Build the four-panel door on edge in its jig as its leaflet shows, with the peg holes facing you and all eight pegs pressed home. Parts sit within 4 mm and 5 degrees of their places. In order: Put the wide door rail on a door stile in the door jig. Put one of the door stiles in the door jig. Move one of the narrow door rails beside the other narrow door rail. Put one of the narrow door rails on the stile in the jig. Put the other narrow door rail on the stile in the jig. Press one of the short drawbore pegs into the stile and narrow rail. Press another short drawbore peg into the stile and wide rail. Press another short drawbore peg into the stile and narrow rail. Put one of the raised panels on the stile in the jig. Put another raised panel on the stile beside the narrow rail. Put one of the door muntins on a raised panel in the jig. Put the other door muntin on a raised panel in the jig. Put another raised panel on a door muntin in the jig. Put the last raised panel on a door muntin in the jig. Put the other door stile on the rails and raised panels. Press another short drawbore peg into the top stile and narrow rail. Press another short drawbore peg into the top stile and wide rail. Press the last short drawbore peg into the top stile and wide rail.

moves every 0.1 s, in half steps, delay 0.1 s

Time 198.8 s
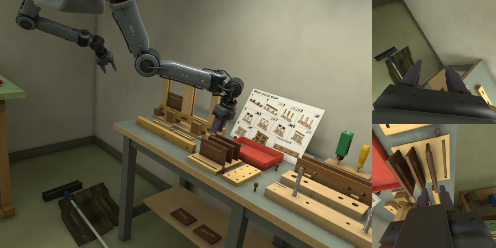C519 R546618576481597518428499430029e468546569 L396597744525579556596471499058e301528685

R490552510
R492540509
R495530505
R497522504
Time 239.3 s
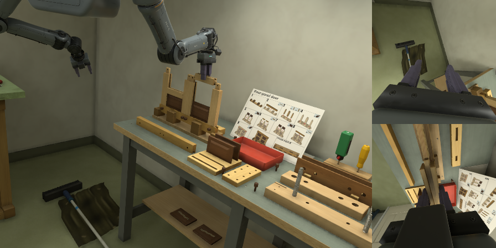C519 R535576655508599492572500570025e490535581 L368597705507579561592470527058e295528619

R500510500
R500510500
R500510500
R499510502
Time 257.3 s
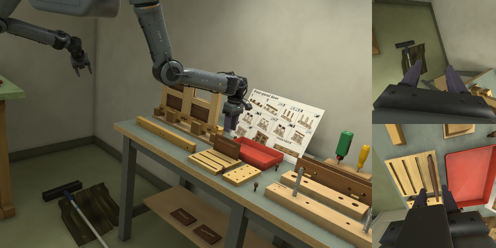C519 R564618593500600500572500570038e488549548 L368597705507579561592470527058e295528619

R500526500
R498556499
R498566499
R500562500
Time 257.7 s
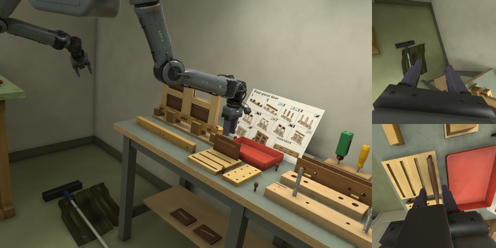C519 R564626592500600499572501570038e491548547 L368597705507579561592470527058e295528619

R502550501
R502540501
R499530502
R498522499
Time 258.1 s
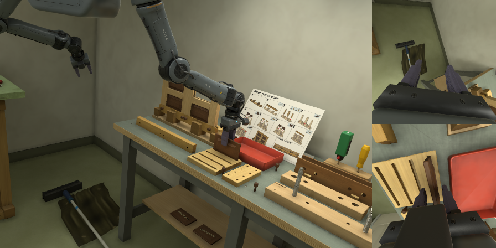C519 R564637593500600500572500570038e495546548 L368597705507579561592470527058e295528619

R500512500
R502504501500502500500
hold
R500500500500500500462
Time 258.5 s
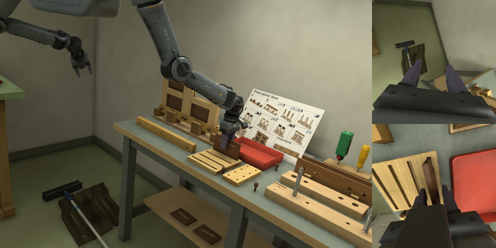C519 R564639593500600500572500569038e496545549 L368597705507579561592470527058e295528619

hold
hold
hold
hold
hold
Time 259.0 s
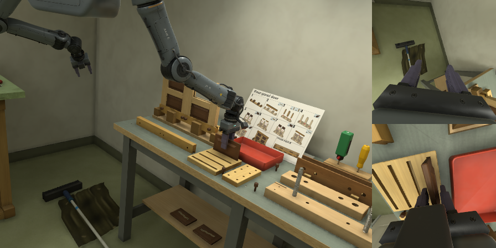C519 R564639593500600500572500569018e496545549 L368597705507579561592470527058e295528619

hold
hold
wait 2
R500486500
R500470500
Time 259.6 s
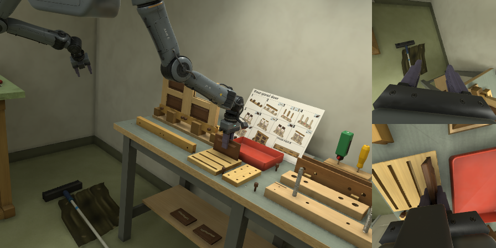C519 R564638593500600500572500569017e496546549 L368597705507579561592470527058e295528619

R500464500
R499462497
R488456489
R478448478
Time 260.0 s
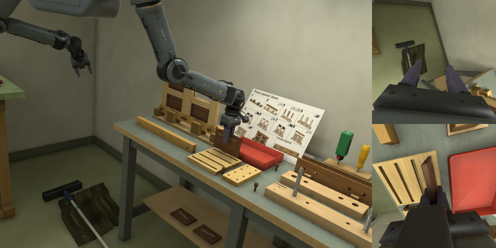C519 R563629592500600500572500569017e491548546 L368597705507579561592470527058e295528619

R469450469
R468458466
R480476478
R493492492
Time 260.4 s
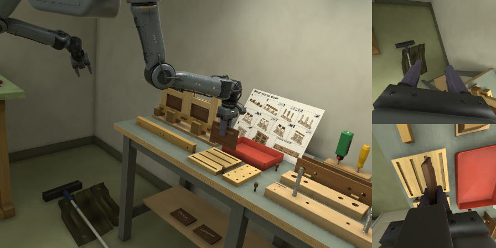C519 R557621585500600500572500569017e480552542 L368597705507579561592471527058e295528619

hold
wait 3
R502500501
R501500503
R501500503
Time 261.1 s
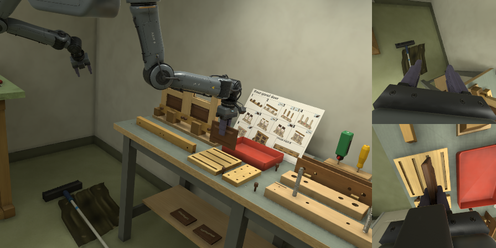C519 R557621585500600500572500569017e481552543 L368597705507579561592470527058e295528619

hold
hold
hold
B501503496
B504511483
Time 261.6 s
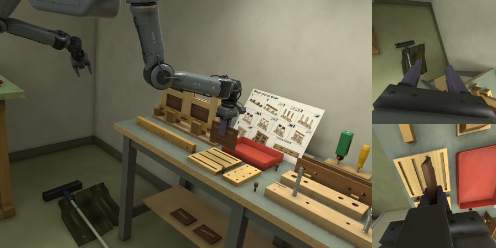C519 R557621585500600500572500569017e480552543 L369597705508579561592470527058e295528620

B509522465
B513532450
B516538441
B517539438
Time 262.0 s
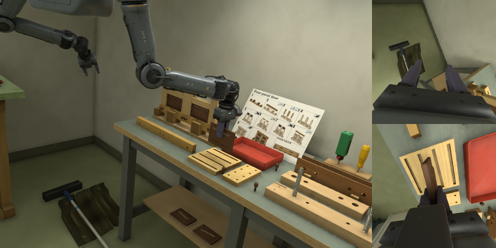C519 R551621574500600500581500558017e469552542 L381597719516579560595471514058e296528645

B516537442
B513531451
B509522465
B505511483
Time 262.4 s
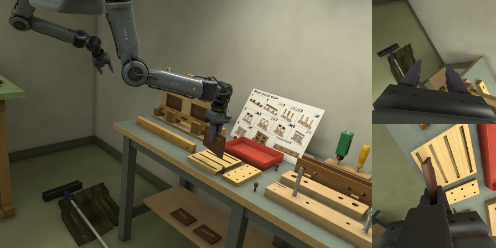C519 R543621564500600500589500545017e457552544 L397597733525579556596471499058e302528672

hold
hold
hold
hold
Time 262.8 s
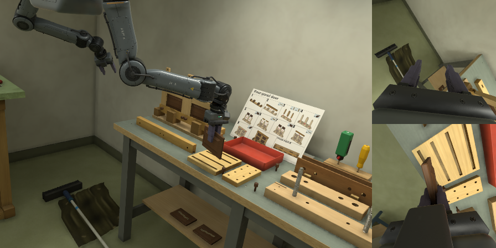C519 R543621563500600500589500545017e457552544 L398597733525579556596470499058e302528673

hold
R501478525
R500458551
R498444571
R494440580
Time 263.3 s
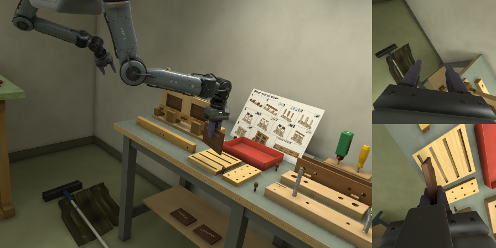C519 R543615570500600500589500545017e457552549 L398597733525579556596470499058e302528673

R492438586500498500500
R491438586
R492436586500494500500
R492438586500490500500
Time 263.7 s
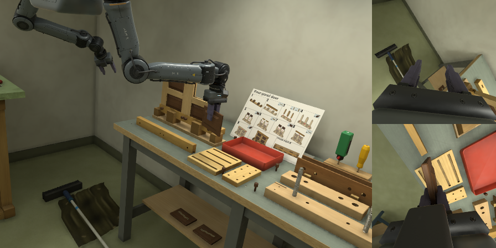C519 R541601589500600499589500546017e459550557 L398597733525579556596471499058e302528673

R492438586500488500500
R491438586500488500500
R492436588502488500500
R492436586502490500500
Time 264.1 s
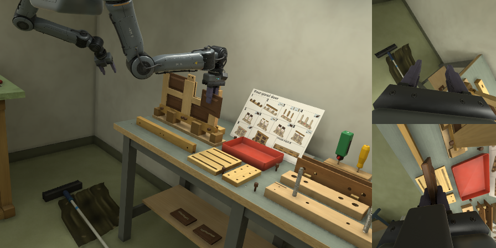C519 R539587609501600499584500554017e463547568 L398597733525579556596471499058e302528673

R493438584500490500500
R491438584500488502500
R492436586500488500500
R492436586500490500500
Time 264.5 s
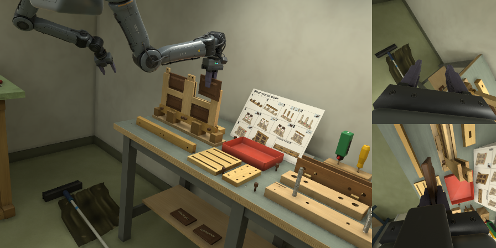C519 R538573628500600500579500561017e468540579 L398597733525579556596471499058e302528673

R491440586500490500500
R493444584502488500500
R493456572502490500500
R494472560500494500500
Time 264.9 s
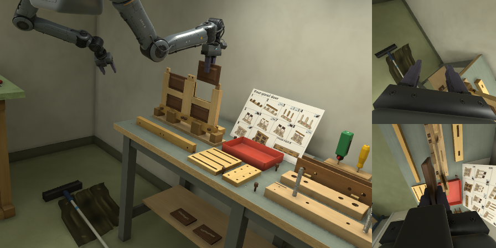C519 R536560646500600500574500567017e473530590 L398597733525579556596470499058e302528673

R495494542500494500500
R498506528
R499508514
hold
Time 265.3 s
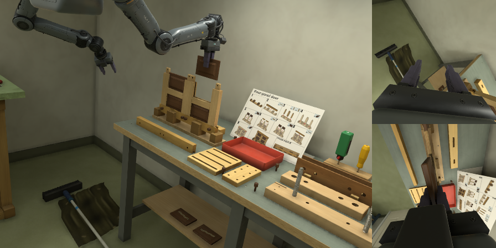C519 R535560655500600499572500570017e475527593 L398597733525579556596471499058e302528673

hold
hold
R500500500
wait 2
R500498498
hold
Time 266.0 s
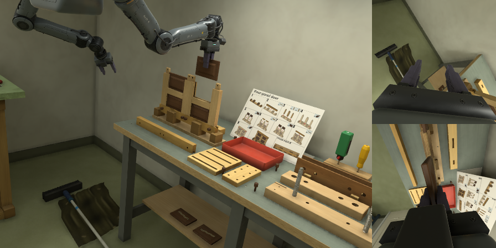C519 R535560655500600500572500570017e475527593 L398597733525579556596470499058e302528673

hold
R500500500
hold
R500502500
R500506502
R498510502
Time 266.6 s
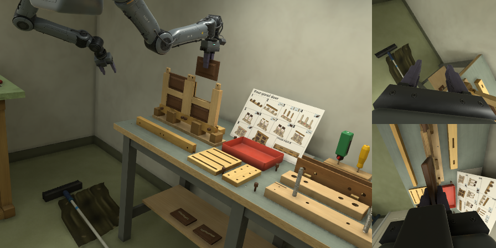C519 R535561655500600500572500570017e475527592 L398597733525579556596470499058e302528673

R498510502500498498500
R500510500
R500510500500500500500
R500510500
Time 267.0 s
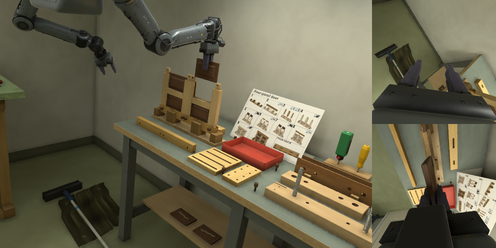C519 R535563655501600500571500570017e475528592 L398597733525579556596470499058e302528673

R500510500
R500510500
R500510500
R500510500
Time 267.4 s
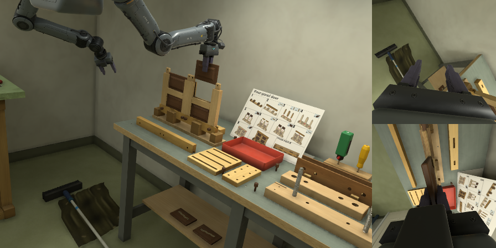C519 R535566655501600500571500570017e475528591 L398597733525579556596470499058e302528673

R500510500
R502510500
R502510500
R500510500
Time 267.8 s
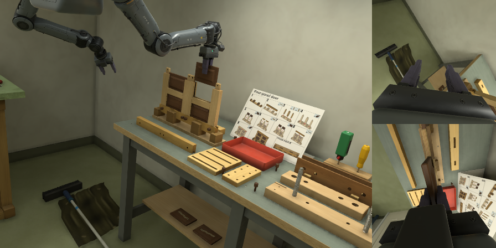C519 R535568655501600500571500570017e475529591 L398597733525579556596470499058e302528673

R500510500
R500510500
R500510502
R500510502
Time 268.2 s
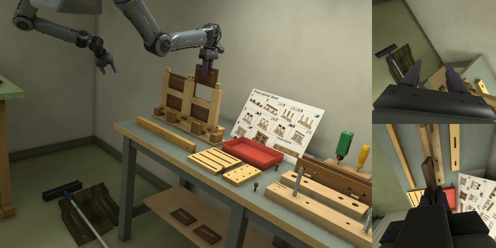C519 R535571655500600500571500570017e475529590 L398597733525579556596470499058e302528673

R500510500
R500510498
R500508500
R500504500
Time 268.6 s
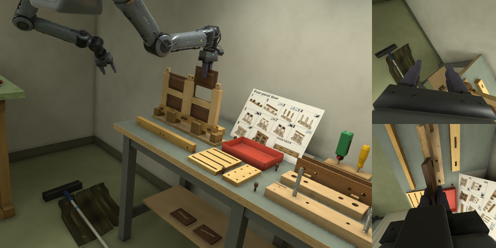C519 R535573655501600500571500570017e475530590 L398597733525579556596470499058e302528673

hold
hold
R500524500
R500550500
R500556498
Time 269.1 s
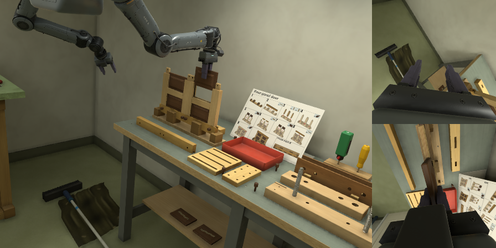C519 R535577655500600500571500570017e475530589 L398597733525579556596470499058e302528673

R500548500
R500540502
R500532500
R500524500
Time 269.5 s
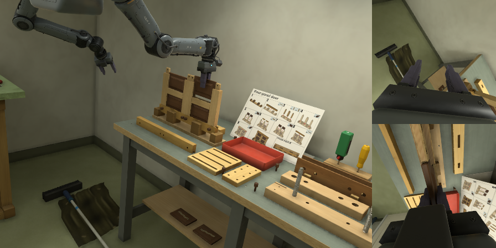C519 R535587655500600500571500570017e476530587 L398597733525579556596471499058e302528673

R500518500
R500516500
R500514500
R500508500
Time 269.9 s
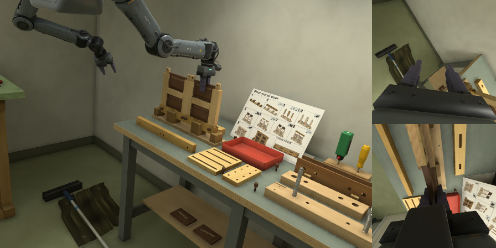C519 R535592655501600500571500570017e477530587 L398597733525579556596470499058e302528673

hold
hold
R500502500500500500514
R500498500500500500513
R498482500
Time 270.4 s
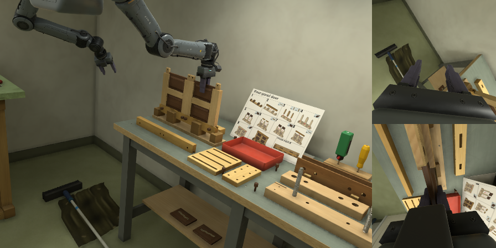C519 R535592655500600500571500570018e477530587 L398597733525579556596470499058e302528673

R500464500
R500458500
R500456500
R496446499498500498500
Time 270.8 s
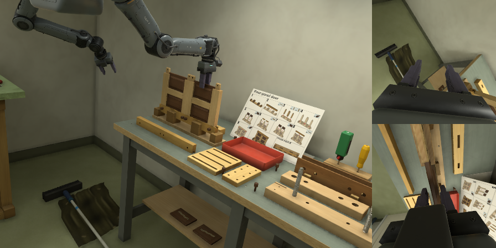C519 R535583655500600500572500570030e476530588 L398597733525579556596470499058e302528673

R494432499496500497500
R486416497496500497500
R480404496497500495516
R467410493502498488500
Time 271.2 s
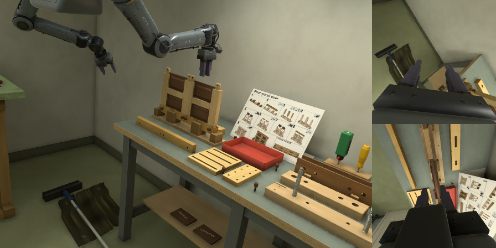C519 R532565654504600498571499570030e473531590 L398597733525579556596470499058e302528673

R452420494510498482500
R434442493517498479500
R420460492521498478500e438556455
R408482489521498480500e438556442
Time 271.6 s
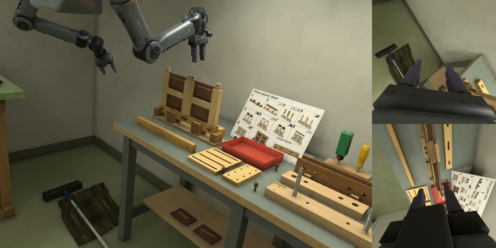C519 R518551653520597510569479570046e461540585 L398597733525579556596470499058e302528673

R405500487515496485500e443546439
R409528485
R415556487496500501500
R429578486484502507500
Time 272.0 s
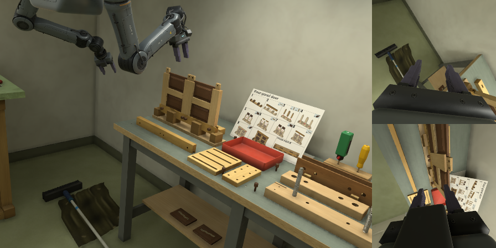C519 R498556650526595516566471569046e451549572 L398597733525579556596471499058e302528673

R444590486477504512500
R456596487471504512500
R462598486469504512500
R470598488474506509500
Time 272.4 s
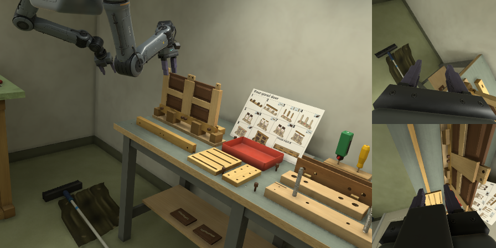C519 R488577647518598495570491571046e450550570 L398597733525579556596471499058e302528673

R475600491478504506500
R481600492485502501500
R485598495493500496500
R488584498497500495500
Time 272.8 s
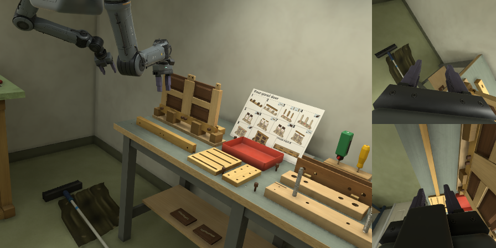C519 R483600645517597482571500570046e453549568 L398597733525579556596471499058e302528673

R492564498498500498500
R496536499
hold
hold
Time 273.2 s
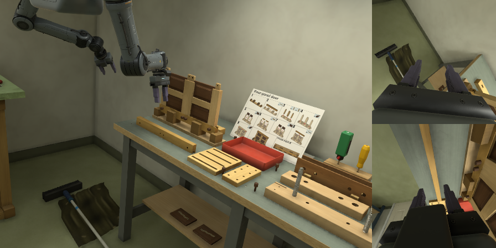C519 R482609645518597481571500570046e455549568 L398597733525579556596470499058e302528673

hold
hold
hold
R507534495
R513570488
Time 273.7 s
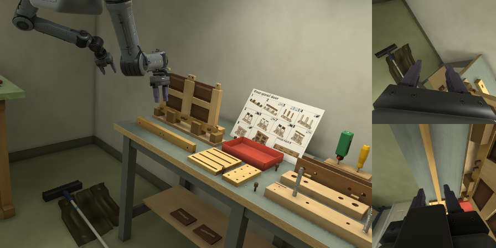C519 R483611645518597482571500570046e455549568 L398597733525579556596470499058e302528673

R518590481
R518598481
R520598482
R518592483
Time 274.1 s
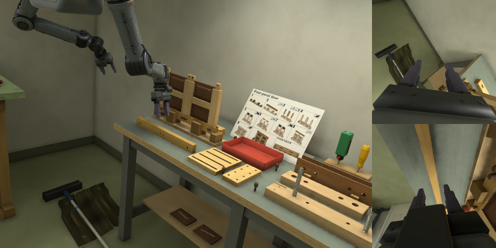C519 R487633640518596481571500570046e460547569 L398597733525579556596471499058e302528673

R513576486
R510558490
R507540493
R505526495
